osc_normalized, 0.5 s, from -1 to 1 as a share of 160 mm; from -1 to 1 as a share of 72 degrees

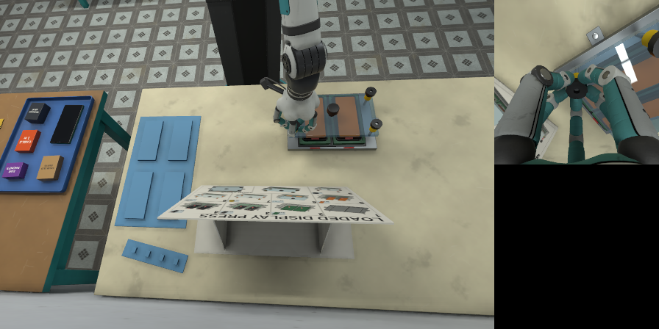R 528 170 80, 0 -1 -100, -5 100 -1, 21, tips 0 -19 146, 18 -8 146, 11 15 146, -12 15 146, -18 -5 146. Base. Camera 930 110 739, -39 -10 -92, -3 99 -10

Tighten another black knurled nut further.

[0.003, -0.004, 0.001, 0.000, -0.003, -0.783, 0.92, 0.000, 0.000, 0.000, 0.000, 0.000, 0.000, 0.000, 0.000, 0.000, 0.000, 0.000, 0.000, -0.001, -0.007, 0.002, 0.000, 0.000, 0.000]
